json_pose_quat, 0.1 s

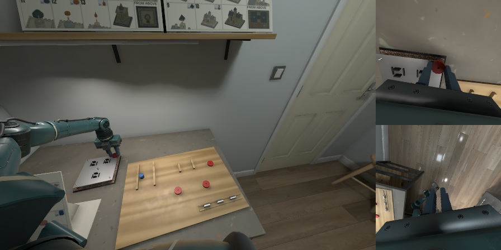R 286 -467 281, 0 -1 -100, -50 -86 1, 12. L 431 581 46, 0 0 -100, 48 -88 -1, 31. Base. Camera 112 29 591, 77 27 -58, 33 -94 0
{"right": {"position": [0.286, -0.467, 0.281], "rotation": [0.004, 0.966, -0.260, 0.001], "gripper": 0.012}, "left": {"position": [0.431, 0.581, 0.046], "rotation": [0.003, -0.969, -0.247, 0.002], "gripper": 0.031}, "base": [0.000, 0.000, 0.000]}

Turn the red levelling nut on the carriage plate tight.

{"left": {"position": [0.432, 0.581, 0.046], "rotation": [0.003, -0.956, -0.294, 0.002], "gripper": 0.023}}
